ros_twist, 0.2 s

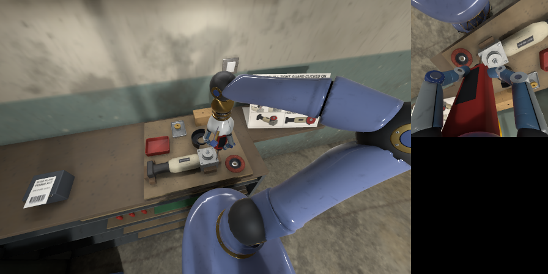R 341 -8 213, 0 -3 -100, 88 48 -1, 38, tips 0 -29 145, 19 13 144, -26 15 146. Base. Head -14 52. Camera 11 132 694, 60 -15 -78, -25 -97 0

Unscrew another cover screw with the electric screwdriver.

twist: {linear: {x: 0.000, y: 0.000, z: 0.000}, angular: {x: 0.00, y: 0.00, z: 0.00}}
gripper: {position: 0.024}
thumb: {thumb_x: 0.000, thumb_y: 0.000, thumb_z: 0.000}
index: {index_x: 0.000, index_y: 0.000, index_z: 0.000}
middle: {middle_x: 0.000, middle_y: 0.000, middle_z: 0.000}
cmd_vel: {linear: {x: 0.000, y: 0.000}, angular: {z: 0.00}}
head: {pan: 0.00, tilt: 0.00}
